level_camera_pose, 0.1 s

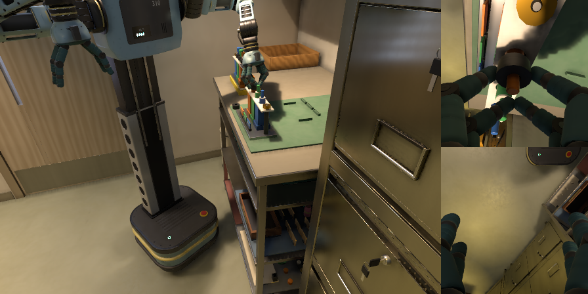R -379 193 723, 0 100 0, 73 0 69, 112, tips 19 -66 131, 19 66 131, -19 66 131, -19 -66 131. L 128 378 1100, 12 94 -31, 92 2 40, 29, tips 19 22 130, 19 -23 131, -19 -6 126, -19 7 126. Base. Camera 1402, -3 52 85, 100 6 0
R405548431500600500573500569112t500500500i500500500m500500500r500500500 L532595525512594469592502540029t500500500i500500500m500500500r500500500 B500500500

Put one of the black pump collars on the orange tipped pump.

L532595525512594469592502540015t500497499i500506498m500502499r500499499
